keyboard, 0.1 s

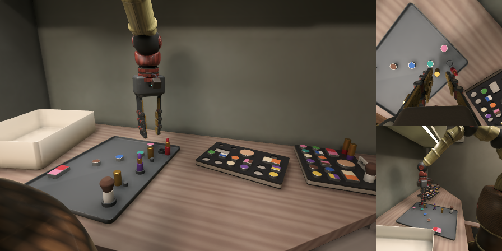R -120 248 709, 1 100 0, 88 -1 47, 37. Base. Camera 350, 1 31 95, 100 -2 0

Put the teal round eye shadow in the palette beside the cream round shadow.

> a10 f12 q1
